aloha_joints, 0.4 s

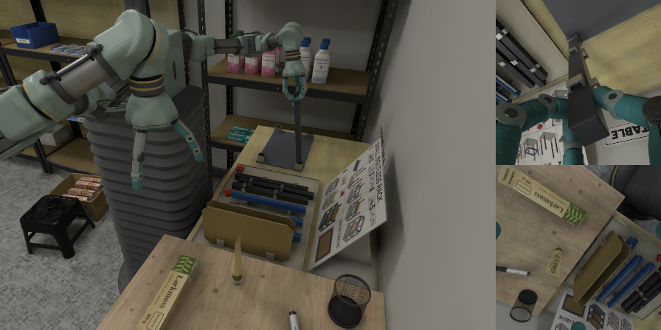R joints 137 82 -104 118 -134 156 63, 307 -438 418, 0 0 -100, 0 100 0, 142, tips 0 -82 147, 71 41 147, -71 41 147. L joints 76 55 -60 108 -133 114 99, 513 277 300, 23 -18 -96, 8 98 -17, 14, tips 0 23 146, 6 -9 142, -5 -9 140. Torso joints 499. Base. Camera 616 -913 781, -20 80 -57, 97 26 3
[1.330, 0.966, -1.047, 1.889, -2.322, 1.996, 1.722, 0.10, 0.000, 0.023, 0.146, 0.006, -0.009, 0.142, -0.005, -0.009, 0.140, 2.396, 1.439, -1.814, 2.064, -2.346, 2.717, 1.108, 1.00, 0.000, -0.082, 0.147, 0.071, 0.041, 0.147, -0.071, 0.041, 0.147, 0.499, 0.000, 0.000, 0.000]

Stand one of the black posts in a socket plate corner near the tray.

[1.473, 0.781, -1.226, 1.732, -2.418, 2.144, 1.679, 0.00, 0.000, 0.002, 0.136, -0.004, 0.003, 0.133, 0.003, 0.002, 0.133, 2.397, 1.440, -1.814, 2.065, -2.346, 2.718, 1.108, 1.00, 0.000, -0.082, 0.147, 0.071, 0.041, 0.147, -0.071, 0.041, 0.147, 0.499, 0.000, 0.000, 0.000]
